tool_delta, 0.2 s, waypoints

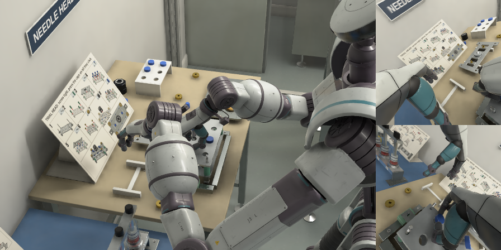R -31 1246 1370, -1 100 1, -100 -1 -5, 11, tips 24 35 133, 27 78 136, 8 55 83. L -175 1186 1291, 0 100 0, 81 0 -59, 119, tips 22 14 152, 30 -130 153, 6 -130 155. Base. Camera 1349, -2 64 77, 100 3 0

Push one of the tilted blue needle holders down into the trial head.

R500500504500500500497t500500499i500496498m500500501 L500500500500500499500t500500500i500500501m500499500 B500500500
